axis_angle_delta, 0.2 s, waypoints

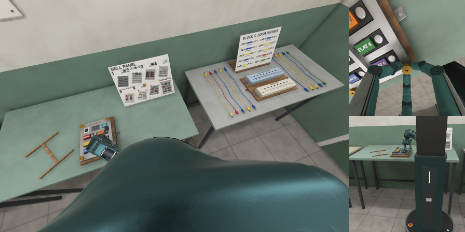R 396 309 910, 0 0 -100, -83 -56 0, 23, tips 0 -20 152, 17 10 152, -17 10 152. Base. Head -17 62. Camera 92 -19 1707, 45 -14 -88, -30 -96 0

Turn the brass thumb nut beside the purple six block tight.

position: 0.0 0.0 -0.1; rotation: 0.00 0.00 -1.00 10.7; gripper: 1.9; thumb: 0.0 0.2 0.0; index: 0.0 0.0 0.1; middle: 0.3 -0.2 0.0
base: 0.0 0.0 0.0
head: 0.1 0.0
